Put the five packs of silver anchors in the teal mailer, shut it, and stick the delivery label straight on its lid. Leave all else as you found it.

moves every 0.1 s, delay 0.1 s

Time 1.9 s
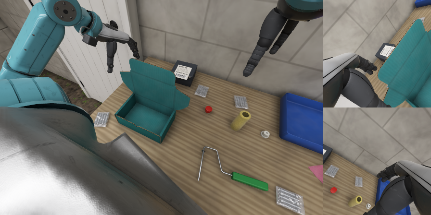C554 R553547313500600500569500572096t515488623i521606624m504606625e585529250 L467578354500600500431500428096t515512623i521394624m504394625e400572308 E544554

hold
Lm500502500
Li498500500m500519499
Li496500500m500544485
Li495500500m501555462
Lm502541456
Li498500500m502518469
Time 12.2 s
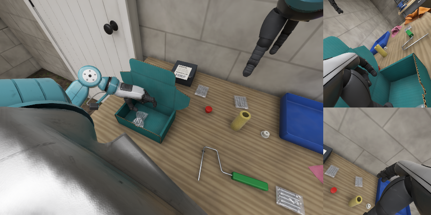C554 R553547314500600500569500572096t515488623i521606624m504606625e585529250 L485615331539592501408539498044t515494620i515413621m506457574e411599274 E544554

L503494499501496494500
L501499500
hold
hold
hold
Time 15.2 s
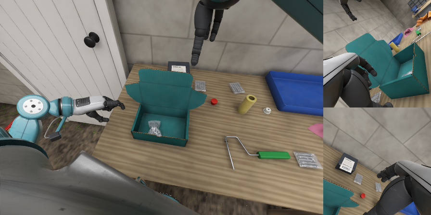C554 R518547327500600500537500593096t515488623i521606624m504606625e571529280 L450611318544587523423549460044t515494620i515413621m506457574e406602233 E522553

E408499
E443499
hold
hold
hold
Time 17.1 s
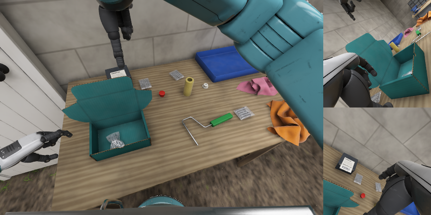C554 R479547326500600500498500600071t515488623i515605624m506543577e546529303 L420611292531587538444549433044t515494620i515413621m506457574e412602196 E499553

hold
hold
R507504501t500501500i500499500e512500502 L494500506499502500500t500499499i500501499
R517509502500499500500t500503501i500497501e522496503 L487501513497504501500t500498498
R529515504500498500500e540495504 L477501521494506502500t500496499i500504500m500500499
R539520504500497500500t500505501i500496501e552493502 L468501527493507503500t500499498i500502497m500499500
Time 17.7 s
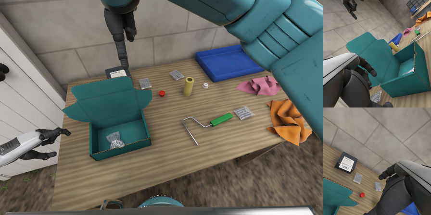C554 R482549327500600500498500600070t515489623i515604624m506544574e550529304 L417612294532588536442548434042t515493619i515414620m506457574e408602199 E499553

R547526505500497500500i500497501e560489497 L463499534492507505500t500499500i500501500m500500499
R551527507500497500500i500495501e563489491 L466495540491508507500t500496500i500503500m500500498
R553528507499497500500t500502501i500496501e560504489 L480497548490508509500t500498495i500501496m500500501
R553528507499497500500t500510502i500488502m500500498e556517487 L497500554490508511500t500499500i500502499m500500501
R553529507499497500500t500504500i500497500m500499500 L514503555491509512500t500503498i500498497
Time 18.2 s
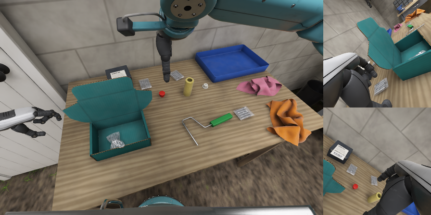C554 R508563330500600501492499600061t515494625i515597626m506544574e586529301 L401612315526596515427529438036t515488616i515418617m506456574e384590233 E499553

R552527507t500501499i500499499 L526502552493510513500t500498494i500501495
R552527506500498499500t500498499i500501499m500500501 L534499548496512512500t500498498i500502499m500500499
R553528506500497499500t500502499i500498499 L538496547498512511500t500500497i500501497m500500501
R553528507500497500500i500496499e546515464 L536498543498511510500t499500500i500501499m500501500
R553528507500497500500t500505499i500496496 L530503536499510509500t500497499i500503498m500500499
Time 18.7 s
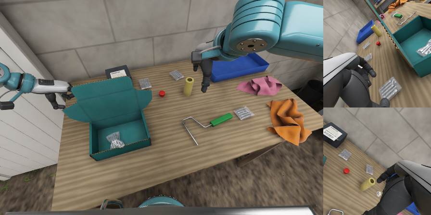C554 R536578333500600501487499599052t516500625i515591625m506544574e612539286 L415612340506600501413506452035t515488613i515419614m506456574e391582266 E499553

R552527506500497500500t500504498i500495493 L518509521500506505500t500499499i500499500m500500499
R552528506500496500500t500506493i500496492 L508513509501502502500t500497499i500502499
R552528507500496500500t500505493i500496492 L502510502t500500497i500499498m500500501
R552528508500496499500t500503494i500496493 Lt500499500i500501500
R553527509500495499500t500505491i500496494 Lt500497499i500503499m500500498
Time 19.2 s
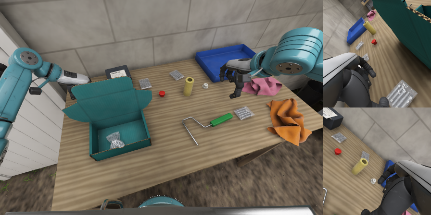C554 R561591336500600501481499598041t516508619i516584616m506544574e625544269 L421616348500600500409500458032t515485611i516421612m506457574e396582273 E499553

R553526508500495500500t500507498i500495500m500500499 Lt500501499i500499499m500500501
R553526508500494501500t499502497i499500499m500499500 Lm500500501
R552526509500494500500t499503500i500497499m500500499 Lm500500501
R547527509500494500500t500508498i501493497m500500497
R538527507500495500500t500500499i500500499m500501500
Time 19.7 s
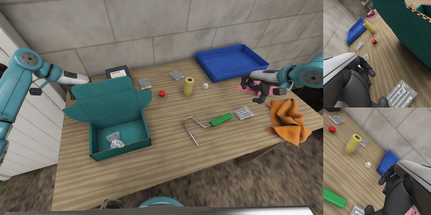C554 R588605341500600500471500596032t515513613i515579611m506543574e632546256 L421616348500600500409500458033t515486610i515420611m506457574e396582272 E499553

R524523504500497500500t500498497i499504500m500500501e500500500
R509519501m500500502e499500503
R501510501e499502502
R500505500i500501500
hold
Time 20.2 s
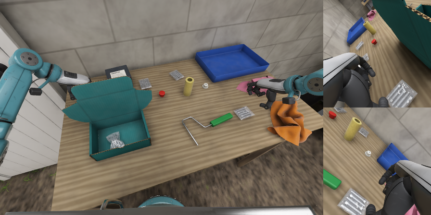C554 R599616343500600500467500594033t515514610i515580611m506544574e632547255 L421616348500600500409500458033t515486610i515419611m506457574e396582272 E499553

hold
hold
R499508500
R499518500
R500532501
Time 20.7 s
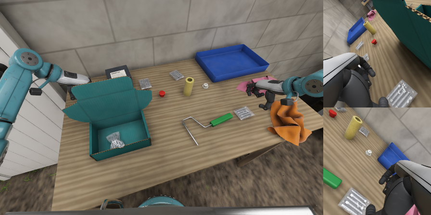C554 R599620343500600500466500594033t515514610i515580611m506544574e631548256 L421616348500600500409500458033t515486610i515419611m506457574e396582272 E499553

R501541502
R500544502
R500540501
R500530500
R500521500t501502497i501497497
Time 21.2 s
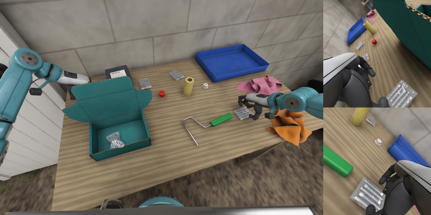C554 R599639343500600500467500594033t515514610i515581611m506544574e627556261 L421616348500600500409500458033t515486610i515419611m506457574e396582272 E499553

R500512500t501508497i501492497
R501506500t502512498i502488498
R500503500t501511499i501490500
Rt501505500i500498500
Rt500498499i500499499
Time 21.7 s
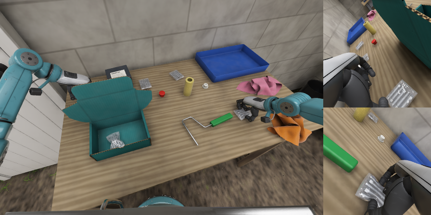C554 R599643344500600501467499594019t517523607i517571608m506544574e627558263 L421616348500600500409500458033t515486610i515419611m506457574e396582272 E499553

Rt500499499i501496499m500500499
Rt500502499i501493498m500500497
Rt500505499i501493498
Rt501506498i501494498m500500497
Ri501495499m500500497
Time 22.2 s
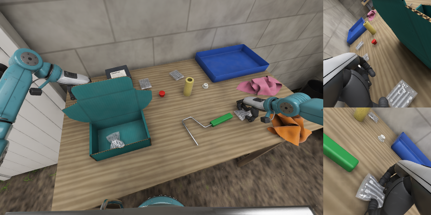C554 R599643343500600500467500594017t516523606i517567607m506544571e627558263 L421616348500600500409500458033t515486610i515419611m506457574e396582272 E499553

R500499500t501505499i501495499m500500497
R500491500m500500497
R499482500t500504499i500495499m500500497
R494471499t500505499i500495499m500500497
R485464497m500500497e506484495
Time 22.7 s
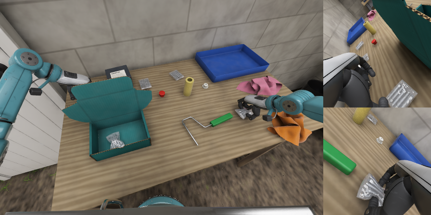C554 R599638343500600500467500594012t517527606i518565607m506544567e627556261 L421616348500600500409500458033t515486610i515419611m506457574e396582272 E499553

R468465493m500500497
R452470490t500502500i500497500m500501498
R443476487499501499500m500501500
R440480487i500498500m500500502
R439484486m500499504
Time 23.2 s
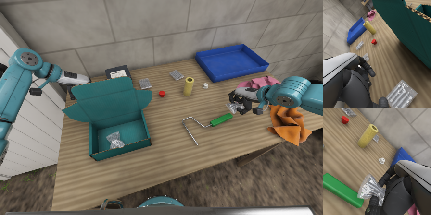C554 R577623339501600500467501595010t517528606i518563608m506545564e629552261 L421616348500600500409500458033t515486610i515419611m506457574e396582272 E499553

R439488485m500499504
R439493484m500500504e480510529
R438496484500500500500m500500503e474512533
R438498483t500500499m500500503e469515534
R438498483500501500500e463517535
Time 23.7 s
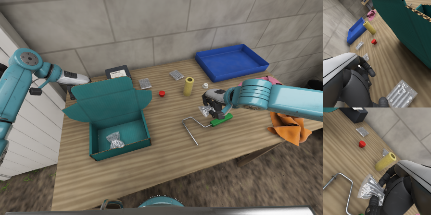C554 R542618330501600500468500595010t517528606i518564608m506544570e616558278 L421616348500600500409500458033t515486610i515419611m506457574e396582272 E499553

R438499483m500500502e457517535
R438498483e451516533
R438497484e447515530
R438497485m500500501e443513526
R437497487500501501500e439511522
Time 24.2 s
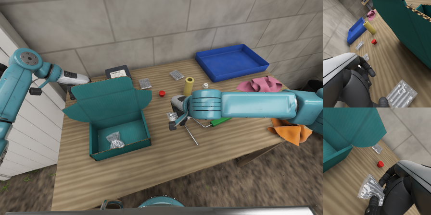C554 R509617321501600500469501595010t517528606i518564608m506543572e590566294 L421616348500600500409500458033t515486610i515419611m506457574e396582272 E499553

R437496489e437508517
R437495490e436506512
R437495491e437503506
R441499493501500501500e441502501
R448503494e449502496
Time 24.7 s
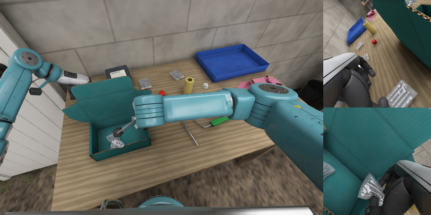C554 R477615316501600500470501595010t517528606i518564608m506543572e558569299 L421616348500600500409500458033t515486610i515419611m506457574e396582272 E499553

R467510496e468505494
R485515498e486507495
R497512500
hold
hold
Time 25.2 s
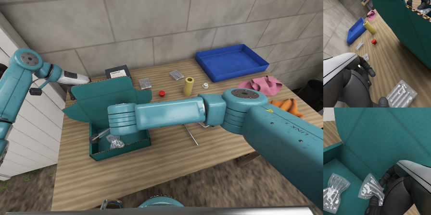C554 R467620315500600500470500595010t517528606i518564608m506543572e549571297 L421616348500600500409500458033t515486610i515419611m506457574e396582272 E499553

Rm500500501
hold
hold
hold
R501500500
hold
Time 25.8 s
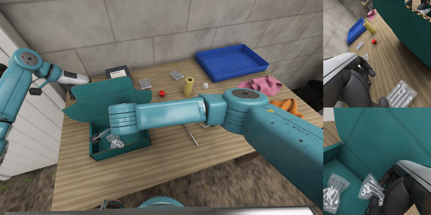C554 R468620315500600500470500595010t517528606i518564608m506543573e549571298 L421616348500600500409500458033t515486610i515419611m506457574e396582272 E499553

hold
hold
hold
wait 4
R500506500
R500514500
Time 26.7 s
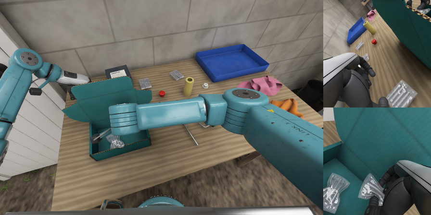C554 R468621315500600500470500595010t517528606i518564608m506543573e549572297 L421616348500600500409500458033t515486610i515419611m506457574e396582272 E499553

R500525500
R500532499e500523487
R500535499e500528483
R500534500e500528482
R500526500e500520486
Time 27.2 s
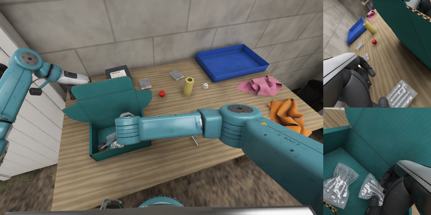C554 R468635315500600500470500595010t517528606i518564608m506543573e549580293 L421616348500600500409500458033t515486610i515419611m506457574e396582272 E499553

R500518500t500500501i500499500
Rt500497501i500503500
R501503500t499491502i499510501m500500501
Rt498490502i498514500
Rt498490501i498512500
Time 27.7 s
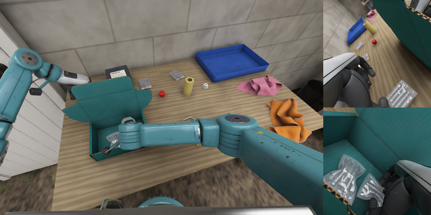C554 R468641315500600500470500595019t517522608i517570609m506543574e549586289 L421616348500600500409500458033t515486610i515419611m506457574e396582272 E499553

Rt499494500i499506500
Rt500498499
hold
R500499500t500497504i500503505
R500494500t500492511i500506511
R500491500t499493511i500506511
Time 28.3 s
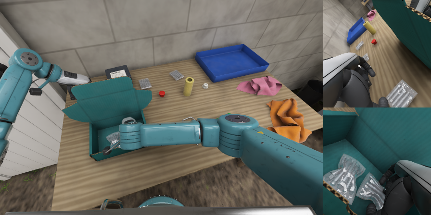C554 R468641315500600500470500595033t516513610i516580612m506543574e549586289 L421616348500600500409500458033t515486610i515419611m506457574e396582272 E499553

R500494500i500505508
Rt498499502i500505504
Rt499499501i500505502
Rt500499500
Ri500504500
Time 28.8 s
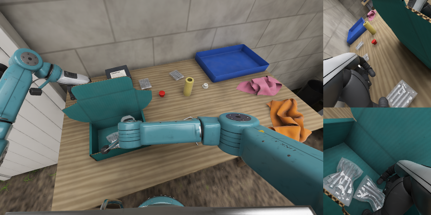C554 R468638315500600501470499595042t514508620i515587622m506543574e549585289 L421616348500600500409500458033t515486610i515419611m506457574e396582272 E499553

Rt501499500 L500505500
L499513500
L499525501
L499537501
Ri499501499 L500543501
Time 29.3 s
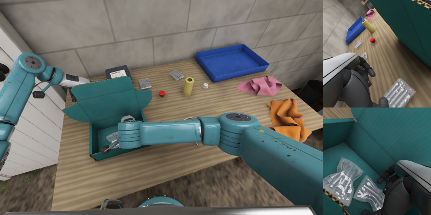C554 R468638315500600501470499595044t515507620i515589622m506543574e549585289 L421621348500600500409500458033t515486610i515419611m506457574e397583272 E499553

L499543501
L499535501
Rt497500500i500500499 L500526500
Ri500499499 L500516500t501495497i501506497
L500509500t502490497i502511497
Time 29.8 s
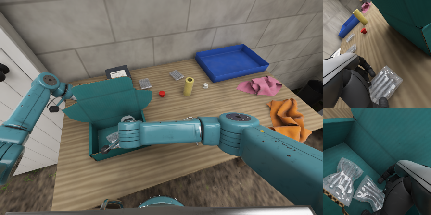C554 R468638315500600500470500595044t514506620i515589621m506543574e549585289 L421641349500600500409500458033t515486609i515419610m506457574e402588272 E499553

Ri501499500 L500505500t502489498i501511498
Lt501492499i500506499
Ri500499501 Lt500501499i500501499
Rt501500500 Lt500501499i501503499m500500499
Lt500498499i501505499m500500497
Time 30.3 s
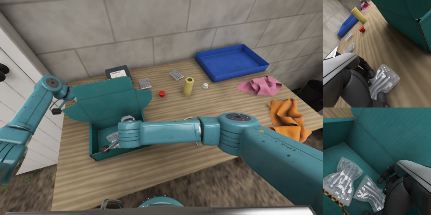C554 R468638315500600500470500595044t513507620i515588621m506543574e549585289 L421643349500600500409500458022t517479607i517427607m506457574e402588272 E499553

Rt502500500i500499500 Lt500495499i501506499
Lt500494499i500506499m500500497
Rt502500500 Li500506499m500500497
Lt501495499i501505499m500500497
Li501505499m500500497
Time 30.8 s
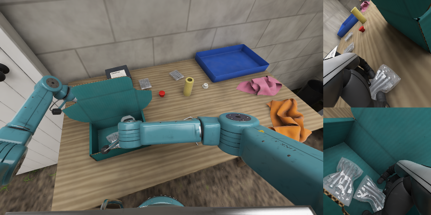C554 R468638315500600500470500595044t514506620i515587621m506543574e549585289 L421643349500600500409500458018t516477606i517431606m506456570e402588272 E499553

R500497500 L499497500t501495499i501505499m500500497
R500488500 L500489500m500500497
R502476501500501501500 L499479498t500495499i500505499m500500497
R508463501501502501500e508487511 L495469495500501500500t500495499m500500497
R520459501503504502500t500501499i500500499e518486512 L487465487i500505499m500499498
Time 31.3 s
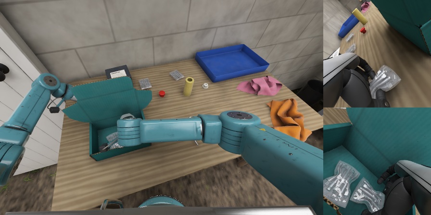C554 R469632315499600500471499596043t515506620i515587621m506543574e551582292 L420637348500600500409500458012t517473606i518435607m506456565e399587270 E499553

R539465504506508503500e535492508 L474467475499501499500m500499498
R553476507506510504500t500502500i500499500e548497503 L465471463499502498500t500498499i500503499
R559483513505511503500t500505500i500495500m500500499e552497499 L461475457499502498500i500502500m500500501
R560488519504511500500t500502498i500498498m500500501e550493497 L464478454500502497500t500499500m500500503
R559491525501510498500t500502499i500498499m500501500e546490496 L471481449500500496500m500501504
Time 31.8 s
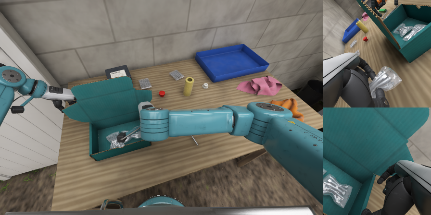C554 R492617320494599510485489598038t516510619i515584621m506543574e574579293 L405621332501600500408501461010t517471606i518436608m506455563e384582254 E499553

R557493528499509498500t500497499i500502498e543487495 L484484445501498496500m500501504e481499444
R555493529498509498500t500500499i500501500e540486494 L503490444502496495500m500501504e493508438
R555492528497509498500t500498499i500502499e538485492 L521494447503494495500m500500503e503513438
R556490526497509499500t500502497i500499498e537484489 L538497458504493496500i500502500m500500503
R557489525497509500500t500503500i500497499e537483487 L551497472503493497500
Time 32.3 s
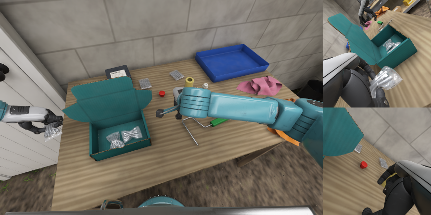C554 R521613334499600508502492600040t516509617i515585619m506544574e596571289 L405615305508600505411510455010t517472606i518436608m506457569e381586223 E499553

R558488524497509500500t500502496i500497495e535482485 L559498488502494499500m500500502
R559488523496509501500t500502497i500499499e533482483 L562498501500496501500
R559487522497508501500t500502499i500498500m500499499e532482481 L562498512497497503500m500500502e508512533
R560487520497507501500t500501496i500499496m500500501e529483480 L560499519495499504500e513514550
R560486519498507501500t500501500i500498499m500499500e526484480 L554503523495500505500e520515556
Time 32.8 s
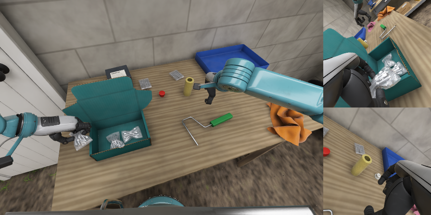C554 R549607345498600503516498599035t516512613i515582616m506544574e610564282 L433614302506600507415509448010t517472606i517435609m506457572e385591226 E499553

R558486518499507501500t500503500i500497499m500500498e522484482 L544508521495500505500e524514548
R554487517499507499500t500500499i500501499m500500501 L526514513
R547488516500506498500t500501499i500499499m500500501 L511515505499500501500
R533491512500505498500t500503499i500497499m500500498 L502510501
R521494508500504499500t500506499i501494499
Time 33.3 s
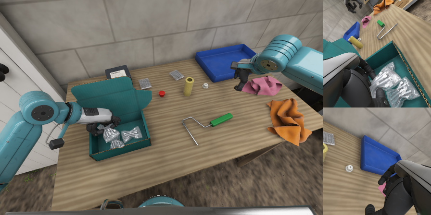C554 R580600354499600500528500596032t515514612i515579613m506543574e620556274 L451620309499600500415499448010t517472607i517435609m506457573e394598243 E499553

R510497505500502499500t500505499m500500497
Rt500496499i500505499m500500499
Ri499506499m500500503
Rt500495499
Rm500500503
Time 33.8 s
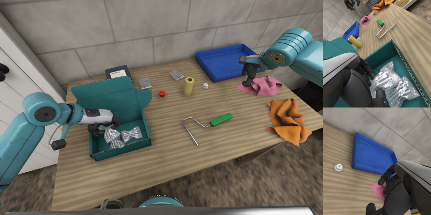C554 R584598356500600500531500595032t515514611i515580611m506543572e620555274 L451620309500600500415500448010t517472607i517435609m506457573e394598243 E499553

hold
hold
hold
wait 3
L500509500
L500519500
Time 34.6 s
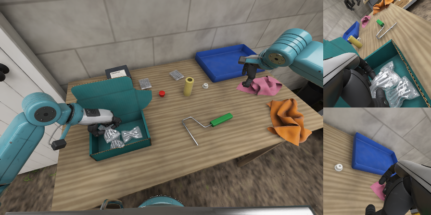C554 R584599356500600500531500595033t515513610i515581611m506543574e620556274 L451621309500600500415500448010t517472607i517435609m506457573e394598243 E499553

L500530500
L500536500500501500500
L500533500
L500523500t501500500
L500511500t500503500i500499499
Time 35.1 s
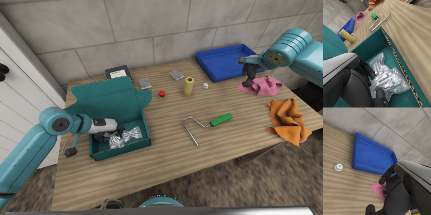C554 R584599356500600500531500595033t515513610i515581611m506543574e620556274 L451637309500600500414500449011t517472607i517435609m506457573e397600238 E499553

Lt499509502i499492500m500500501
Lt498511502i498487500m500500502
Lt498511501i498488500
hold
Lt500503499i500498499
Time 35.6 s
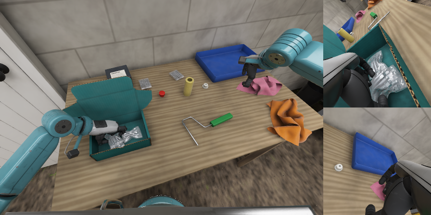C554 R584599356500600500531500595033t515513610i515581611m506543574e620556274 L451637309500600500414500449031t515485608i516421609m506457574e397601237 E499553

hold
Lt500503504i500497505
L500495500t500507511i500494512
L500491500t500507511
L500492500i500496506
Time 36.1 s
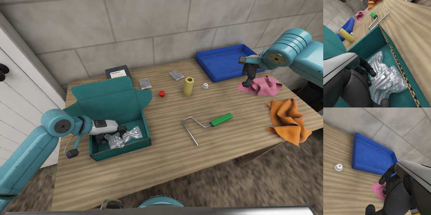C554 R584599356500600500531500595033t515513610i515581611m506543574e620556274 L451636309500600500414500449041t516492617i515415619m506457574e396600238 E499553

Lt499501502
Lt499500501
Li500499501
hold
hold
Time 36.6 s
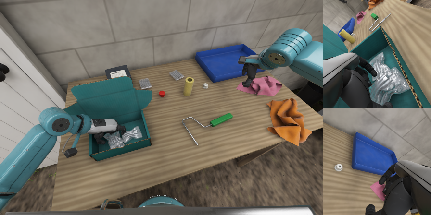C554 R584599356500600500531500595033t515513610i515581611m506543574e620556274 L451635309500600500414500449043t515493620i515413621m506457574e396600238 E499553

hold
L501500501
hold
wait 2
L500490500i499499499
L501480500501499499500
